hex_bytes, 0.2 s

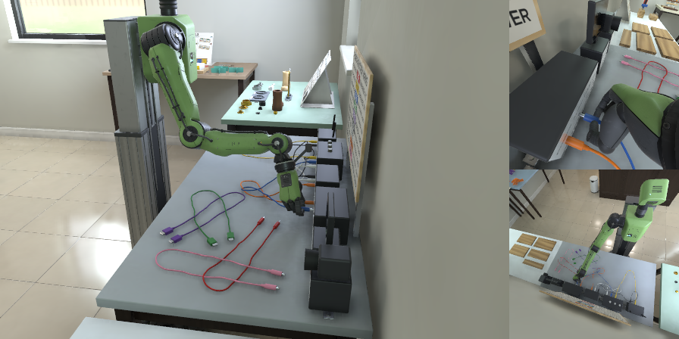R 150 630 1094, 39 91 17, -17 25 -95, 0, tips 18 37 106, 18 60 108, 7 45 62, -10 44 55. Base. Camera 663, 0 41 91, 100 0 0

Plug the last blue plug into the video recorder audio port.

8287F580B800800800FFF80D81C7D980F7DA7DA800800800800800800800800800
